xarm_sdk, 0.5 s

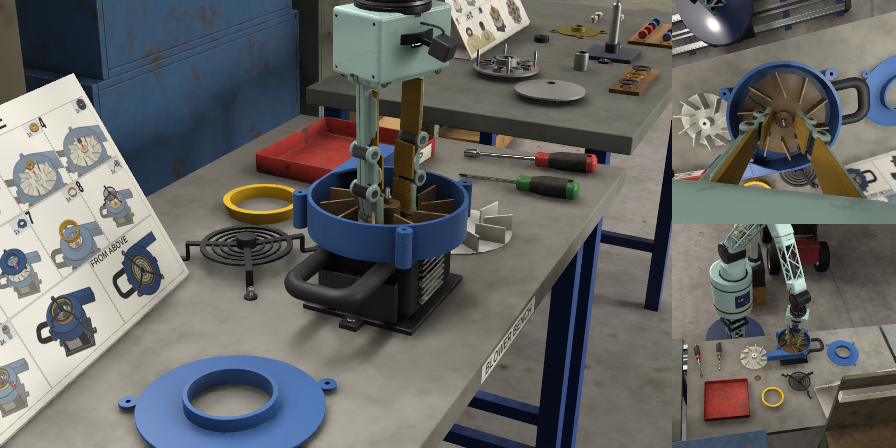R 720 -40 135, 0 0 -100, 76 64 0, 44. Base. Camera 817 1107 603, -3 -92 -40, -100 3 0
arm.set_servo_cartesian([720.4, -40.4, 134.6, -179.7, -0.1, 130.2])
arm.set_gripper_position(211)
base.move(0.0, 0.0, 0.0)

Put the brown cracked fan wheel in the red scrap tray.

arm.set_servo_cartesian([720.3, -40.4, 135.5, -179.7, -0.1, 130.2])
arm.set_gripper_position(109)
base.move(0.0, 0.1, 0.0)
